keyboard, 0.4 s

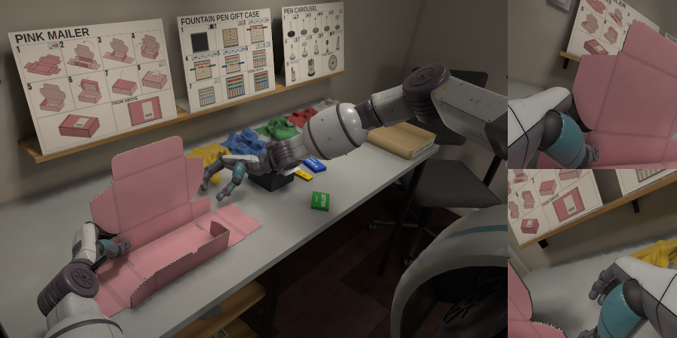R -56 720 1028, -57 56 -60, -73 0 68, 56, tips 21 20 154, 29 96 155, 6 96 155. L -258 716 767, 46 55 70, 72 23 -66, 0, tips 19 -47 152, 26 -67 154, 4 -61 153. Base. Camera 763, 5 52 85, 100 -10 0

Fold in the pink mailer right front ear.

R> a39 f2 s18 L> f2 k1 j1
